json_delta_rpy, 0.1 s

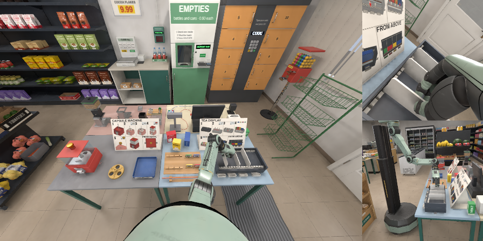R 660 -286 116, -2 -5 -100, 18 -98 5, 0, tips 19 46 148, 30 64 149, 7 63 150, -13 52 67. Base. Head 6 43. Camera 113 9 975, 73 7 -68, 10 -100 0

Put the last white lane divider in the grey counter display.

{"arm": {"position": {"x": 0.4, "y": 0.1, "z": -3.5}}}
